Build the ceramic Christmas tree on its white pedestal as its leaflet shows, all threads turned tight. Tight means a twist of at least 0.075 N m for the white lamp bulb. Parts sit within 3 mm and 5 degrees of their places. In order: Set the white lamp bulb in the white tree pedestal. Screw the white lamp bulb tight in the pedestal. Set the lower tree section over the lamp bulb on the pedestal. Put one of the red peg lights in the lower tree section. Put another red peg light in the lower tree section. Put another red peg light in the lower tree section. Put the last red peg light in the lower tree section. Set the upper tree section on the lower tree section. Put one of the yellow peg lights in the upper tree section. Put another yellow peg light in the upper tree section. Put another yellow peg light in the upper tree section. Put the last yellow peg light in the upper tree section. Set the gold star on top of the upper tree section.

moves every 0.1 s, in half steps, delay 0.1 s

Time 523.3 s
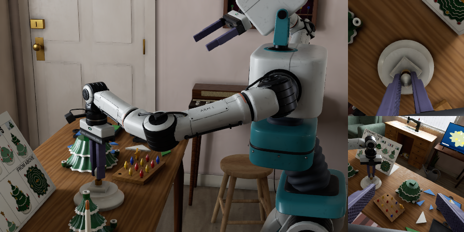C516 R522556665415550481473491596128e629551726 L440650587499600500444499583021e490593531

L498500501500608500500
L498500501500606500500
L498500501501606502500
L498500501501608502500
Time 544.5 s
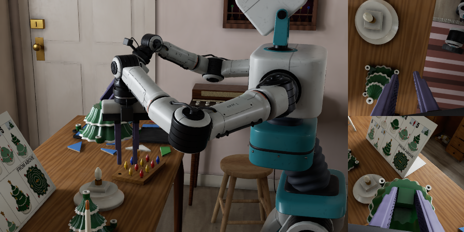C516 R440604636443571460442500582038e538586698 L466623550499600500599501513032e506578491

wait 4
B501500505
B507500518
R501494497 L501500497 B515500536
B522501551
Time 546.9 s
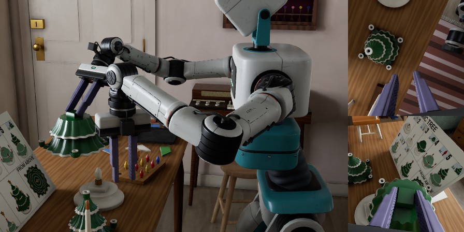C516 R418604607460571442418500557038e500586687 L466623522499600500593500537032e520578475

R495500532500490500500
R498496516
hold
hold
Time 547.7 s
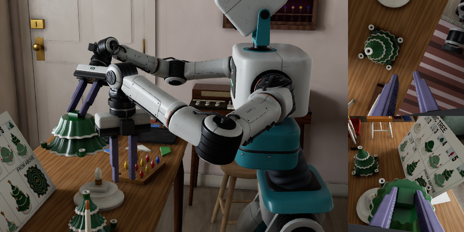C516 R421606607468571437411500545038e501587688 L466623522499600500593500537032e520578475

R567502420500468500500
R564504422498468501500
R554502433498472501500
R542504451500478500500
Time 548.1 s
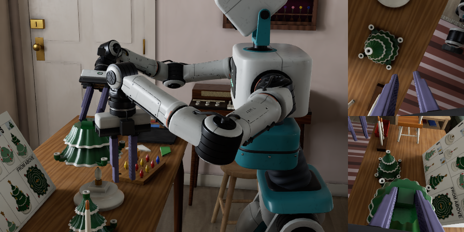C516 R436607589486571431402500520038e498589680 L466623522499600500593500537032e520578475

R524514475500488500500
R511528491
R503542501
R501546502
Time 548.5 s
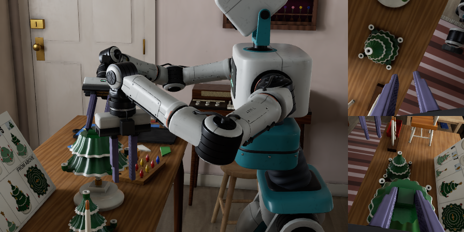C516 R439614585489571430401500515038e499592679 L466623522499600500593500537032e520578475

R501552502
R500550500
R501540502
R501530502
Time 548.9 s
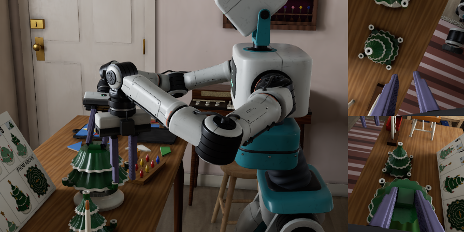C516 R439625585489571430401500515038e501598680 L466623522499600500593500537032e520578475

R501522502
R503520501
R500516500
R500516500
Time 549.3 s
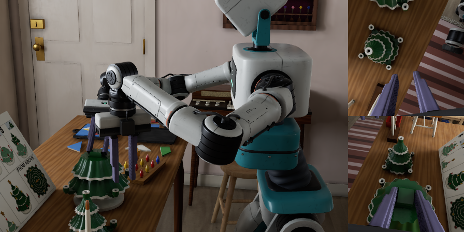C516 R439631585489571430401500515038e502601680 L466623522499600500593500537032e520578475

R501506502
hold
hold
R501496502
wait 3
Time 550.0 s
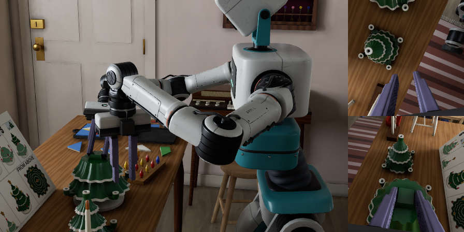C516 R439631585489571430401500515038e502601680 L466623522499600500593500537032e520579475

hold
hold
hold
hold
R501496502500500500514
R500500500
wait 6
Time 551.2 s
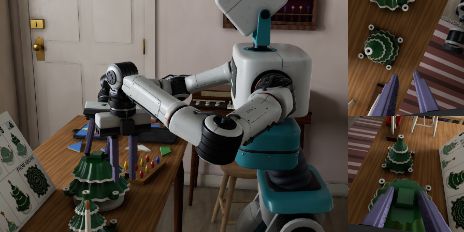C516 R439631585489571430401500515052e502601680 L466623522499600500593500537032e520578475

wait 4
R498500501
hold
R500500500
hold
R500496500 L501500504
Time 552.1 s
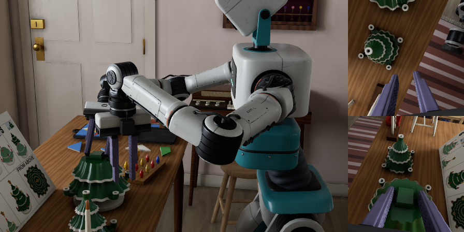C516 R439631585489571430401500515052e502601680 L466623522499600500593500537032e520578475

R500484500 L503506522504498502500
R502470506500502500500 L505512544509496503500
R505464523502510499500 L507520569513494506500
R509462542502518499500 L509524590516494506497
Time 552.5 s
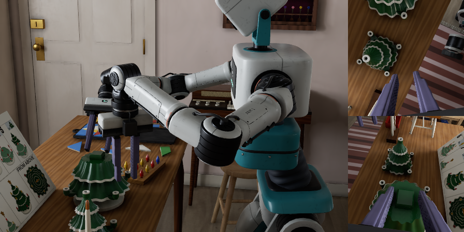C516 R439627586488571430401500517052e502599680 L467625529497600505592501539032e520579475

R513456561502526499500 L509526602517492508497
R517450573502532499500 L509526604520492508500
R518446579502536499500 L510528603520492508500
R519446581502536499500 L510528603520492508500
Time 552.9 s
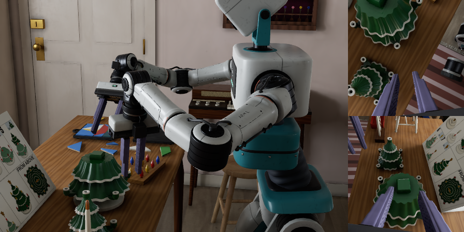C516 R442617600474572436407500538052e506597693 L469631551491598517590501545029e516584479

R520448582503536498500 L509528604518492510500
R520446582503536498500 L507528603518492510500
R520446582501536497500 L507526603519492511500
R520446582502536496500 L507526603519492511497
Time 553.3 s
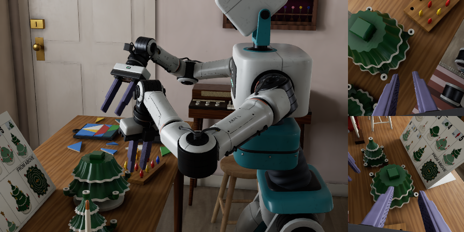C516 R447603621456573448424500565052e515589710 L471638577481593531586501551029e509593488

R520446582502536496500 L506528601519492511500e478536543
R519446583502536496500 L506530601519492511500e479538548
R521446584502536496500 L505528602518492512500
R521446584501536497500 L504528600518492512500
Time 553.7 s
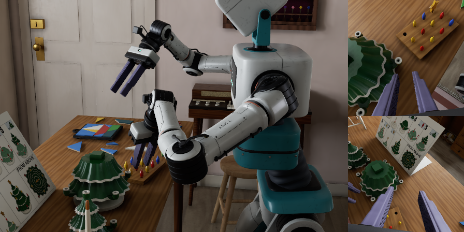C516 R452591639445575463445500583052e522582718 L472644600472586542583500556026e503602499

R523446586501536497500 L502528594518492512500
R523448583502536496500 L500528584515494512500
R521448580502536496500 L500520562511494510500
R521454572502532496500 L499514539506496506500
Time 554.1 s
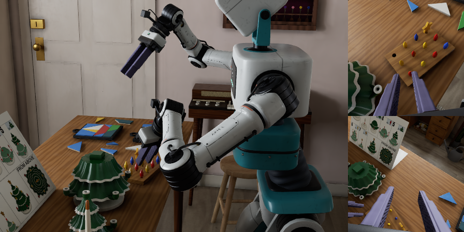C516 R457580658438576480470501595052e527574723 L473649618463579549580500560026e502611511

R517466556502524499500 L497508517504498502500
R510478537502516499500
R504490517 L499500498
hold
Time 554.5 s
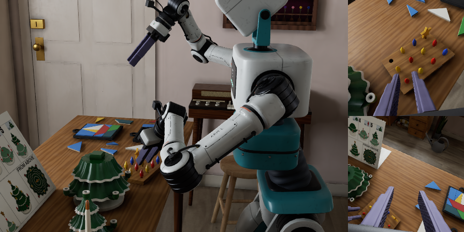C516 R459574666437577488482500598052e529571724 L472650620462578550579500561026e502613513

R499500498500500500500
hold
L498502501
L494512506
L489522512
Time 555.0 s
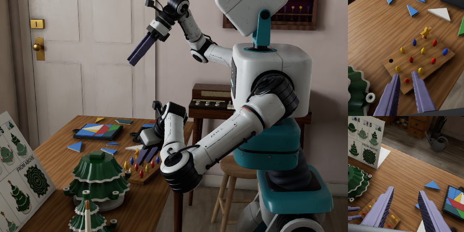C516 R459574666437577489482500598052e529571724 L472651621462578550579500561026e502613513

L487530513
L490534511
L496534505
L498530501
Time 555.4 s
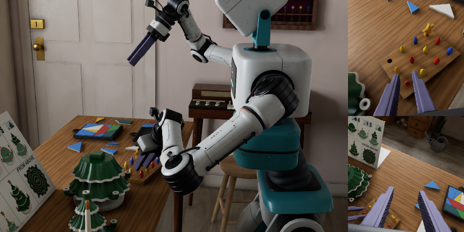C516 R459574666437577489482500598052e529571724 L470657623462578550579500561026e503615515

L500528500
L500522500
L500512500
hold
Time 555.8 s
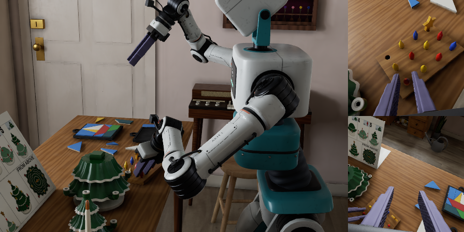C516 R459574666437577489482500598052e529571724 L470663623462578550579500561026e505618515

hold
L500500500500500500475
hold
hold
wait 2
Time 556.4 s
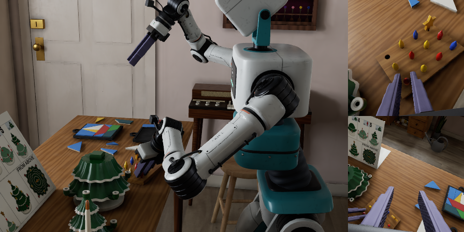C516 R459574666437577489482500598052e529571724 L470663623462578550579500561012e505618515

hold
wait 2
L500482500
L500462500
L501450497e481472500
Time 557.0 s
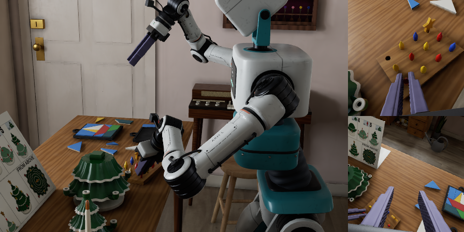C516 R459574666437577489482500598052e529571724 L470660623462578550579500561012e505618515

L499446491
L497450471
L496458450
L493456431
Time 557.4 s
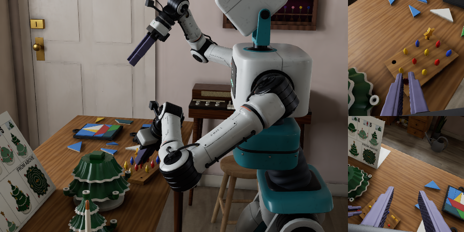C516 R459574666437577488482500598052e529571724 L470648617462578550579500561012e502610509

L491454417500502500500
L487454411
L484454410
L478458412
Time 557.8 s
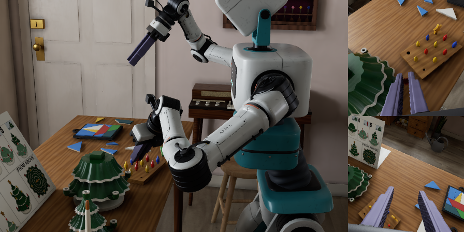C516 R459574666437577488482500598052e529571724 L467639600462577551580500560012e507604496

L470462410
L459468412
L450474416
L438484423
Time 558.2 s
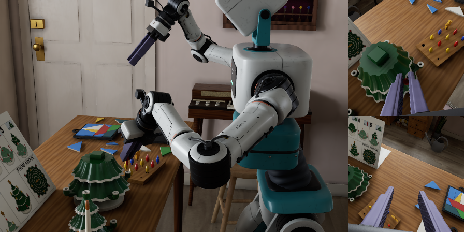C516 R459574666437577488482500598052e529571724 L459631578462578551580500560012e519593479

L428494430
L418506441498500501500
L413516454
L413528473e470506524
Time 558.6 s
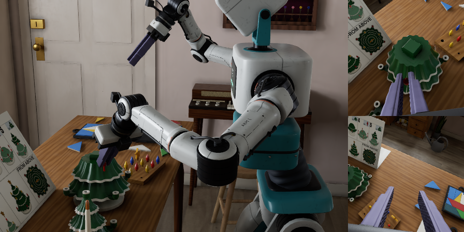C516 R459574666437577489482500598052e529571724 L444631566463578551580500560012e520592477

L420534488500500500500
L441530498
L462522504
L482512502
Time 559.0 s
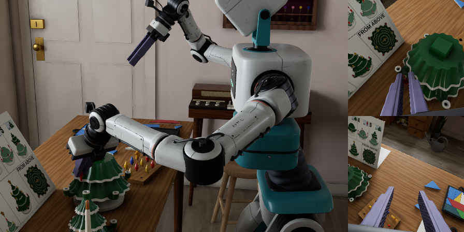C516 R459574666437577489482500598052e529571724 L429637564463578551580499559012e513594483

hold
hold
hold
L488508510
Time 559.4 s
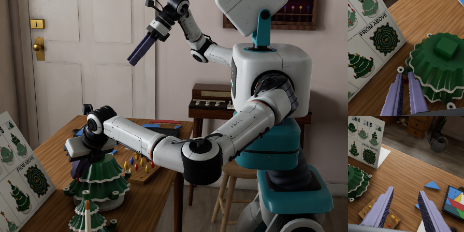C516 R459574666437577489482500598052e529571724 L428638564463578551580500560012e512595485

L474516522
L460524531
L457526533498502501500
L465526527
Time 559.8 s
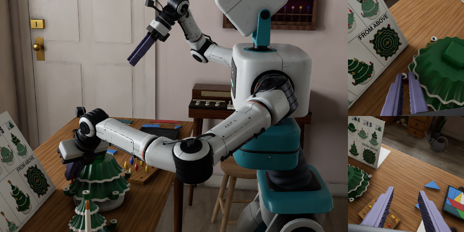C516 R459574666437577489482500598052e529571724 L421642569463578551581499559012e508596490

L476524518
L487522509
L495522503
L500520500
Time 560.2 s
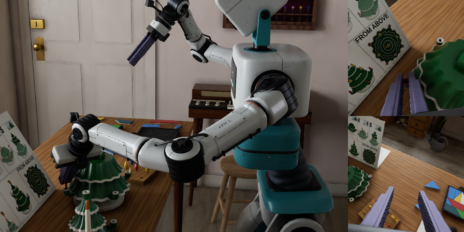C516 R459574666437577489482500598052e529571724 L416647572463578551581500559012e504598497

L502518499
L500512500
hold
hold
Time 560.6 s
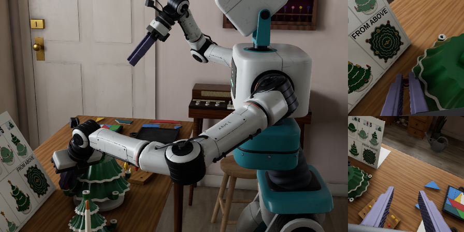C516 R459574666437577489482500598052e529571724 L416650572463578551581500559012e504600497

hold
L500500500500500500510
L500500500500500500507
hold
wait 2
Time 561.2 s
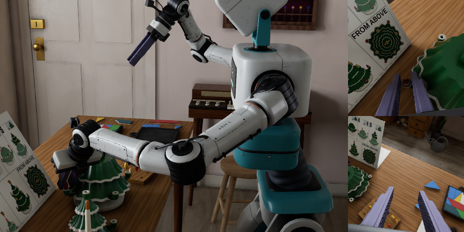C516 R459574666437577489482500598052e529571724 L417650572463578551581500559022e504600497

hold
hold
hold
hold
L500480500
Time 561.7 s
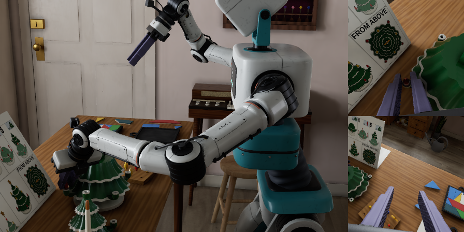C516 R459574666437577489482500598052e529571724 L417650572463578551581500559019e504600497

L500460500
L497444507
L497438517
L500426536499502498500
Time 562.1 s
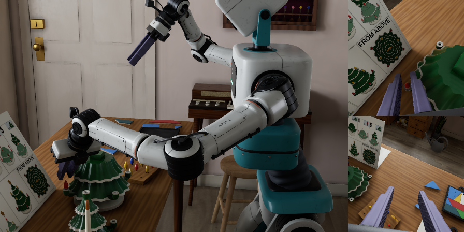C516 R459574666437577489482500598052e529571724 L416639574463578551581500559019e502596497

L505422554496502498503
L520434571495502496500
L537452579495502496504
L554474579495502496500
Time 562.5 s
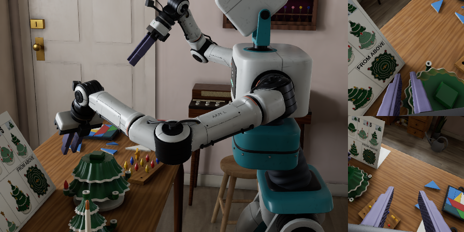C516 R459574666437577489482500598052e529571724 L420625588466580549582500558023e496589505

L564492580496502498500
L570508578496502498500
L573518572496502498500
L575526568498502497500
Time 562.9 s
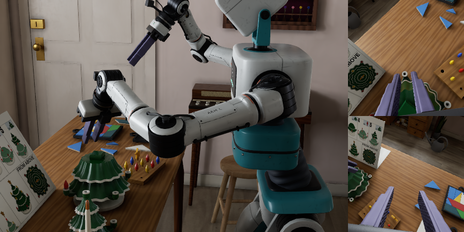C516 R459574666437577489482500598052e529571724 L433625603467582546582501557023e493589509

L577532567498502497503
L578536564498502497500
L577538562498502497500
L577542559496502498500
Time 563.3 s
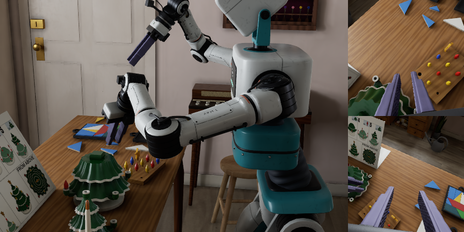C516 R459574666437577489482500598052e529571724 L450632618469584545583500556025e492592516

L579544558496502498500
L578544557498502497500
L575544556498502497500
L573546553496502498500
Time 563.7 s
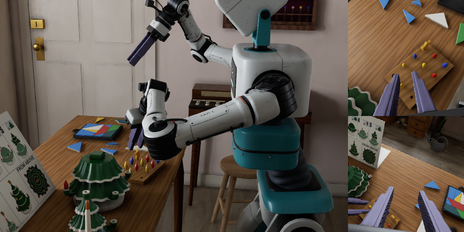C516 R459574666437577489482500598052e529571724 L469643632472586543584500555026e491599529

L568542549
L551532538499502498500
L534520523
L517510511
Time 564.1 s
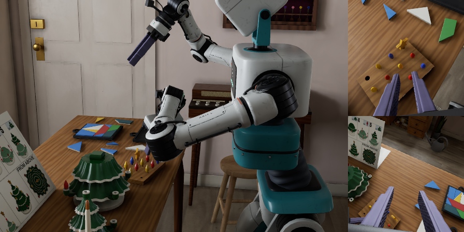C516 R459574666437577489482500598052e529571724 L480650640473587542584500554026e492603537

hold
hold
hold
L494510506
L492522513
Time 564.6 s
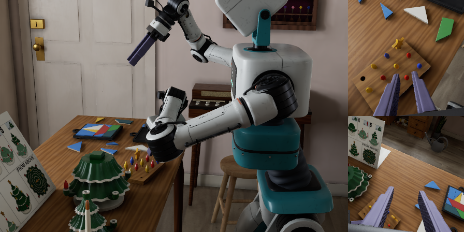C516 R459574666437577489482500598052e529571724 L481651641473586542584500554026e492604539

L493530514
L493532512
L494532506
L497532502
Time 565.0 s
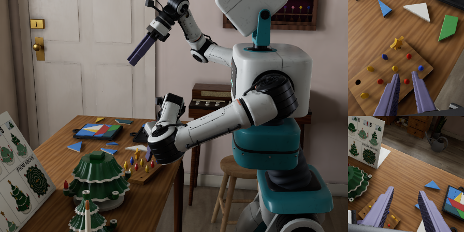C516 R459574666437577489482500598052e529571724 L479658644473587542584500554026e494607541

L500528500
L500522500
L500512500
hold
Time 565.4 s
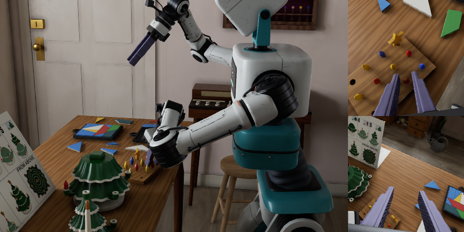C516 R459574666437577489482500598052e529571724 L479663644473587542584500554026e495609541

hold
L500500500500502500474
hold
hold
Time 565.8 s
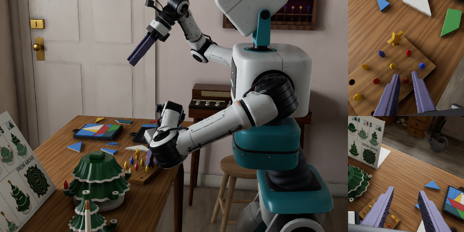C516 R459574666437577489482500598052e529571724 L479663644473587542585500553026e495609540

hold
hold
hold
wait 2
L500480500
